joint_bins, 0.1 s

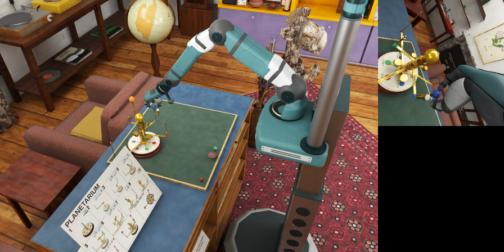R joints 5 52 93 -6 -31, 710 -56 224, 12 -32 -94, 94 34 0, 14, tips 15 26 124, 15 68 126, 6 43 70. Torso joints 863. Base. Camera 12 1090 1241, 30 -69 -66, -93 -37 -4

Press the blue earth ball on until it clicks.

128 127 127 130 128 22 128 124 128 128 131 128 128 128 128 128 128 128 128
